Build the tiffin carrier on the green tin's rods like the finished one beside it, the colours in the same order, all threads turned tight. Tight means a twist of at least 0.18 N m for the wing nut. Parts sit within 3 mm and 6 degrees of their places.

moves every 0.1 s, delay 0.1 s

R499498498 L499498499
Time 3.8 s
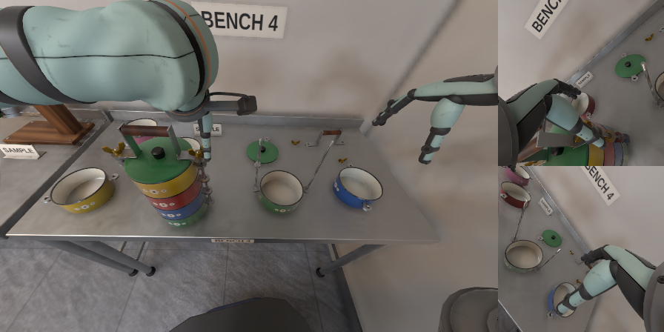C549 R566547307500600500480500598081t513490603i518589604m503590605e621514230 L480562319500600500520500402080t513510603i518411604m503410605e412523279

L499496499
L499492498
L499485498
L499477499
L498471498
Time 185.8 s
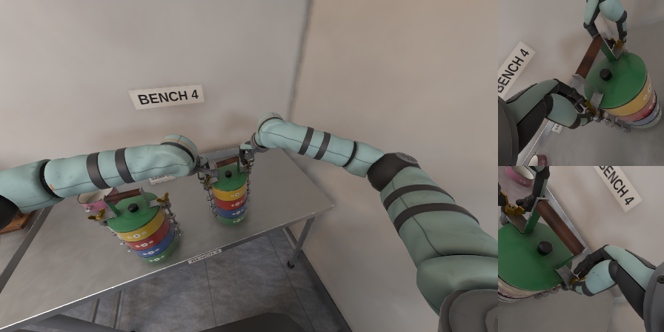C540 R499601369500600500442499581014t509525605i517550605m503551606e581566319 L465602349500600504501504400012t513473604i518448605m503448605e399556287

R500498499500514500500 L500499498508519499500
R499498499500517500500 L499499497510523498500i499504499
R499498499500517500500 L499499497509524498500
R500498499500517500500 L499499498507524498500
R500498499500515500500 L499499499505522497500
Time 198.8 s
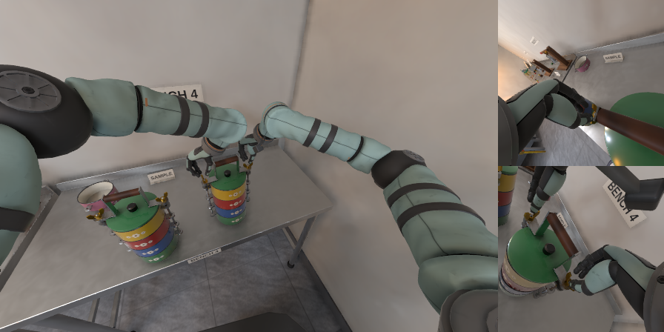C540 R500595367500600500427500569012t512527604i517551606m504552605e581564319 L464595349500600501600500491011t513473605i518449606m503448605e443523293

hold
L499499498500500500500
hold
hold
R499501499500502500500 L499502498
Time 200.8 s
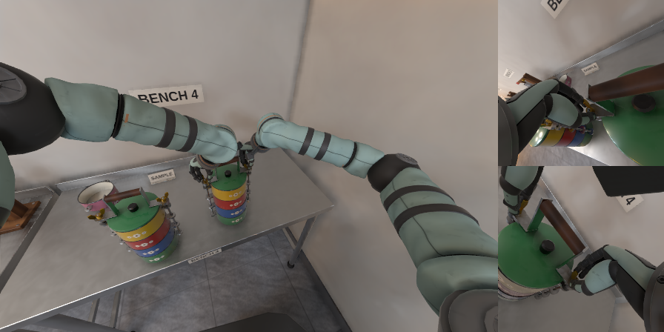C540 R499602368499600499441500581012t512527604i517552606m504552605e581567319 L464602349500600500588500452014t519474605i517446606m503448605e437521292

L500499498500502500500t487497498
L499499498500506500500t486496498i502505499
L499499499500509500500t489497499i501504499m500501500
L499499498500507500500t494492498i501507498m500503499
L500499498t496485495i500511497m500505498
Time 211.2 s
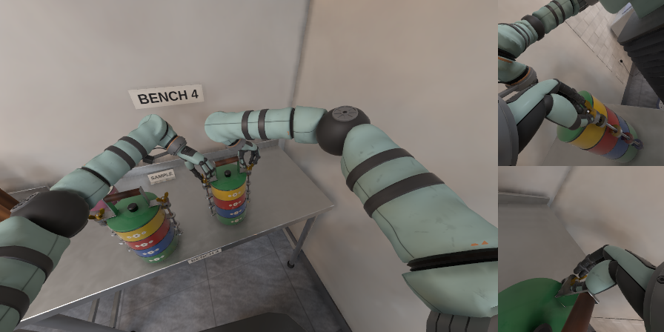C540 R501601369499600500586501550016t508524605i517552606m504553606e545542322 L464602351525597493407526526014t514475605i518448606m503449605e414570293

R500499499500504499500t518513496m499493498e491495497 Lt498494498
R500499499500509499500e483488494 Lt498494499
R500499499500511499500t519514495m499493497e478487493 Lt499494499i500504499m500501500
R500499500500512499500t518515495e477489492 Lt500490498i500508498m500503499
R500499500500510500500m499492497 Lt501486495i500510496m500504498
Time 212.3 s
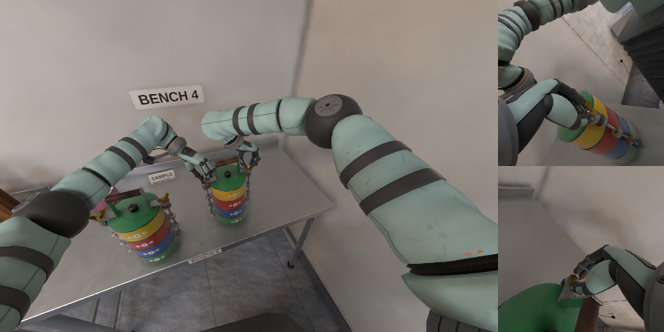C540 R501602369499600499594501535016t508524605i517552606m504554606e537536319 L464602351525597493407526526011t514474604i518449605m503451604e415570293

R500499499501480500500t523513493i500505500m499497497e513497503 Lt499494498i500504498m500499500
R500498498501491499500t520513493m499498498 Lt498496499i500503499
Rt519512493m499500498 Lt498497499i500502499m500499500
R499498499t517512493m499500499 Lt498493498i500503499
Rt516512493m499501499 Lt498489497i499505499m500501500
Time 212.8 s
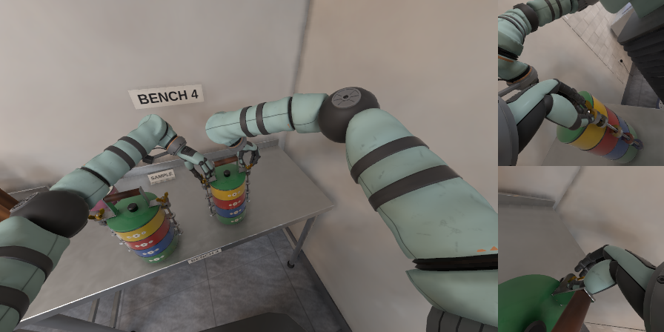C540 R500601369499600499583501556019t516523604i518557605m503553604e542534319 L464602351525597493407526526012t515475605i518450605m503450604e414570293

Rt515512494m499501500 Lt499486496i499507498m500502499
R500499499501494499500t508509495m500501501 Lt497485495i499508497m500503499
R501498499501485499500t503507497i500499500m501503502 Lt498487496i500509497
R501496499502485499500t501506498 Lt497489497i500507498m500501500
R501494498502492499500t499503499 Lt497491497m500499500
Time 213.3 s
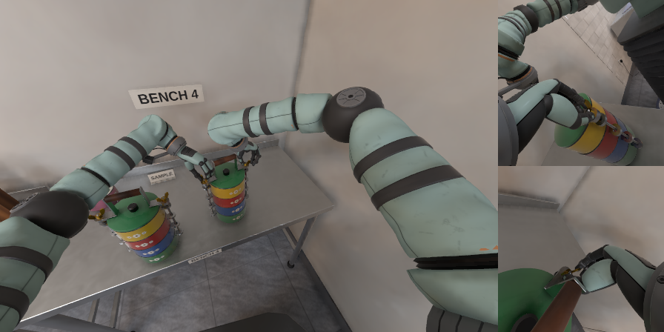C540 R501601369499600498577502564016t529528601i518558606m503555604e546534319 L464602351525597493407526526009t517473604i517450605m503453604e414570293

R500490498t497499500i500497499 Lt497493498i500507498m500499501
R499486498t491494503 Lt496495499i501506499
R499485498500500500500t488491504i500496499 Lt496496499i501505499m500499501
R500487498t487492503 Lt496497500i501505499
R500491499500496500500t491496502i500499500 Li500503499m500498501
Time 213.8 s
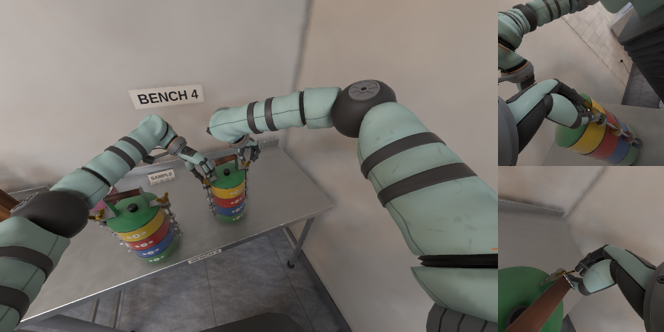C540 R501596369500600500572500569017t522527603i518557605m503557605e548531319 L465602351525597493407526526010t517473604i517448606m503452604e414570293

R500496498501491500500t496508498i500494499m500496499 Lt496498500i500504499m500499501
R501498498502482500500t498501500i500499500m500498500
R501498498503473500500t500510498i500494499m500496499 Lt497498499
R501498497503468500500t501517494i500489496m500494498
R501498497503466500500t500503500i500498500m500499500
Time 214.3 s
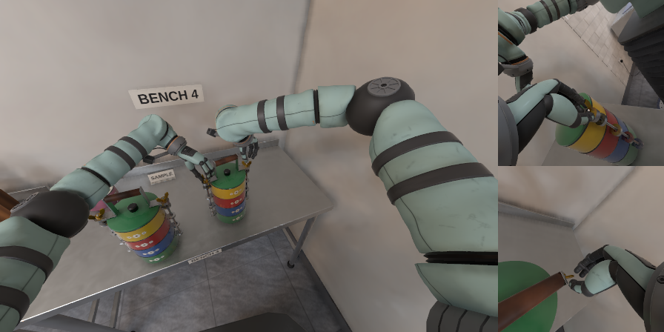C540 R501595369500600502552498586014t513527603i517553605m503554605e556530319 L465602351525597493407526526011t516473605i517448606m503451606e415570293

R501499497503466500500t499492502i500505501m500502501 Lt497498499
R501499498503465500500i500508503 Li500503499
R501499498503465500500
R501498497503466501500 Lt497498500
R501498497503466501500
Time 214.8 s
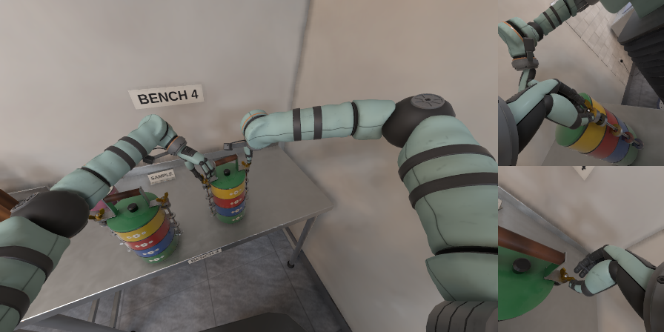C540 R501595369497600507488493599016t513526604i518554605m503554605e575537319 L464602351525597493407526526011t516474604i517449606m503451606e414570293

R501499498503465500500
R500500498503465501500
R500499498502466502500
R501498499501466502500
R501499500500465503500
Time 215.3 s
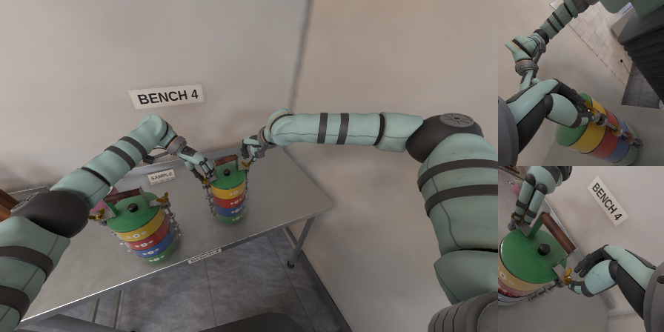C540 R501595368491599509431487571018t513524604i518554606m503555605e588544315 L464602351525597493407526526011t516474605i517449606m503451606e414570293

R501499500500465504500
R501499499500465504500
R500499499501465503500
R499498498501465504500
R499498498500465504500
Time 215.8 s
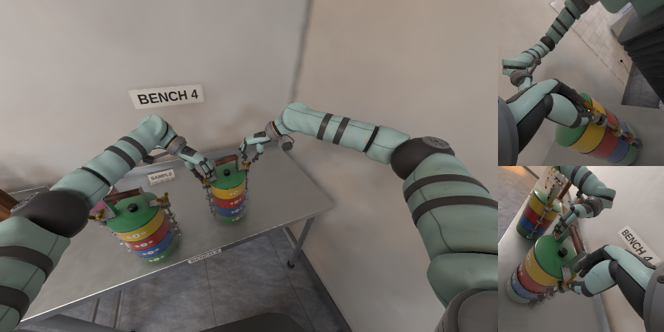C540 R502594368482598500403482514018t513524604i518554606m503555605e586557317 L464602351525597493407526526012t516474605i517449606m503451606e414570293

R499498498500465503500e455518512
R499499498501466503500e447516511
R500501498501468502500e441507508
R500501497501475501500
R499502497500484500500
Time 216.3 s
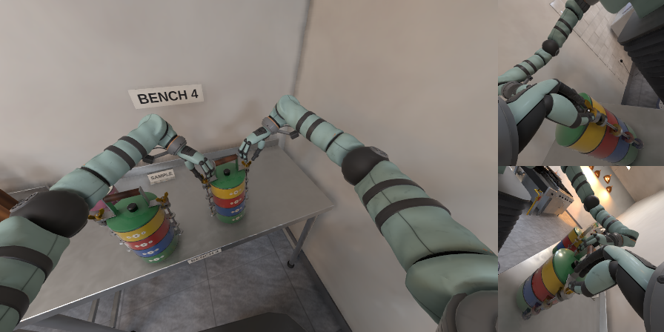C540 R502594368478597489413475458018t513524604i518554606m503555605e563565322 L464602351525597493407526526011t516474605i517449606m503451606e414570293

R499501497500492499500
hold
hold
hold
hold
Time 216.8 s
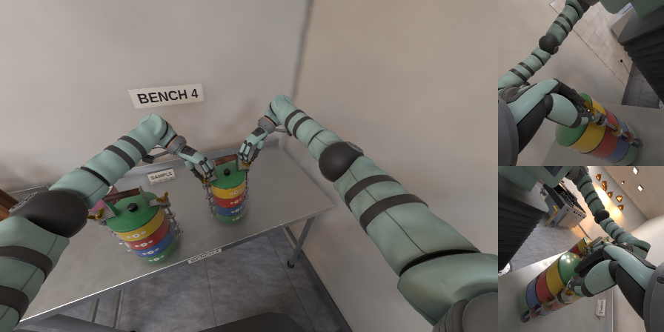C540 R502595367480597484424474441018t513524604i518554606m503555605e552562323 L464601351525597493407526526011t516474605i517448606m503451606e414570293

hold
R500498496
R500498495
hold
hold
hold
